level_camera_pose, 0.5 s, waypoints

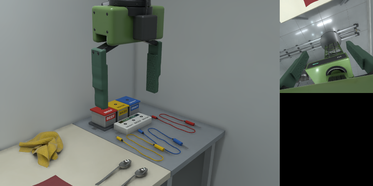R -14 166 468, 0 100 0, 72 0 70, 104. Base. Camera 662, 1 34 94, 100 -3 0
R496541367500600500572500570104 B500500500

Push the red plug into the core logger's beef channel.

B500483489
